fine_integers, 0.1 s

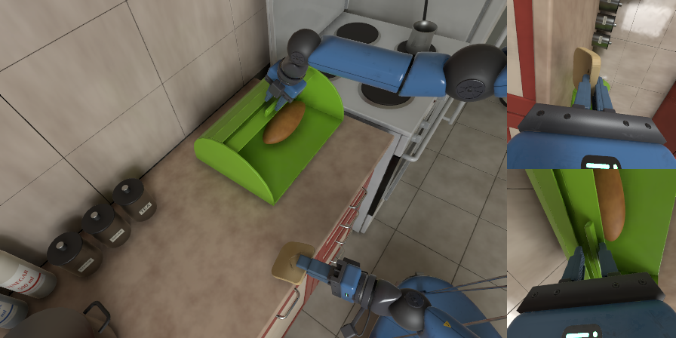R 806 -110 182, 43 -2 -90, -90 5 -43, 29. L 499 207 76, 97 17 -15, 15 3 99, 11. Camera 394 407 764, 43 -41 -81, -78 -62 -11
80558,-11005,18195,-19217,20303,-4645,2924,49910,20653,7555,12241,14592,12462,1092

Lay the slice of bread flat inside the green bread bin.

80547,-11034,18192,-19213,20305,-4644,2924,50650,18973,7777,12378,14490,12321,1037
